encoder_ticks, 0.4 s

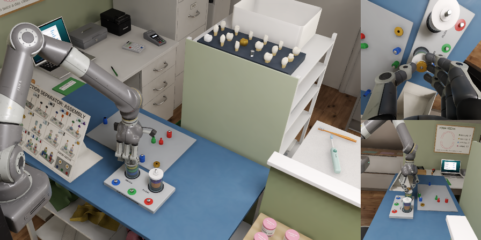R joints -24 45 -61 118 37 60 85, 489 -197 131, 0 0 -100, -98 -20 -1, 23, tips 0 -23 176, 30 18 177, 0 24 178, -30 19 177. Torso joints 870. Base. Camera -502 -842 1274, 71 31 -63, 44 -90 4
1774,2556,1355,3385,2468,2726,3013,23,0,-23,176,30,18,177,0,24,178,-30,19,177,870,0,0,2048

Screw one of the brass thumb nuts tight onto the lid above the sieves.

1707,2676,1235,3385,2550,2857,3459,8,0,-18,174,30,19,176,0,17,176,-30,20,177,870,0,0,2048
